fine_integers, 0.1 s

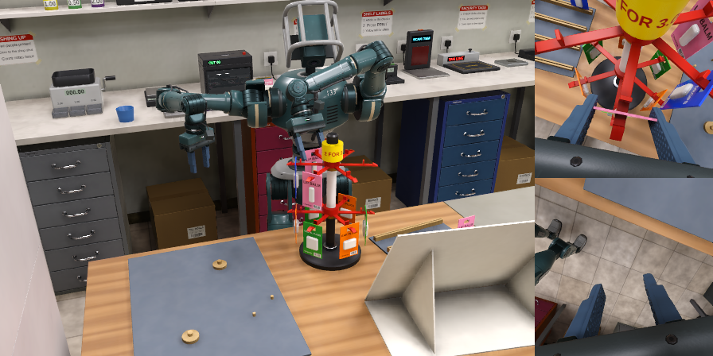R 379 -422 248, -1 1 -100, 70 -72 -1, 46. L 471 -64 302, 50 18 -84, 34 -94 0, 62. Base. Camera 1918 -321 907, -90 7 -42, 9 100 -3
37876,-42234,24807,-29006,-11813,76,4632,47076,-6421,30206,-28831,-4987,-8366,6160,0,0,0

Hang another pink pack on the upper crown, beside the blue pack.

37861,-42254,24799,-29006,-11812,77,4632,46774,-6054,30026,-28870,-4874,-8381,7860,1,1,0
